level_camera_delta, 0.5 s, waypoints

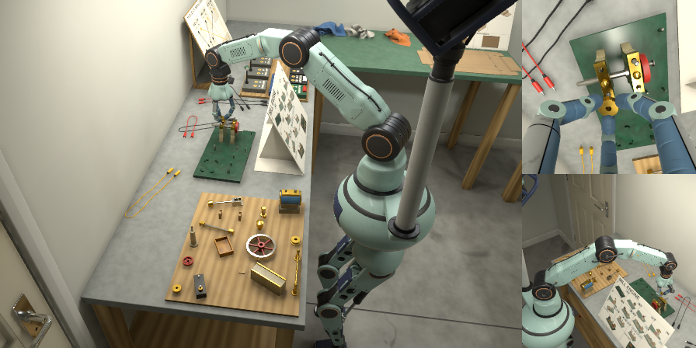R -133 861 1369, 0 100 0, 58 0 -81, 19, tips 0 -17 146, 15 9 147, -16 9 146. Base. Camera 1853, 2 65 76, 100 -3 0

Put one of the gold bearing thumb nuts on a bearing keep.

R500511500500500500485t500505498i493497497m508496496 B500500500
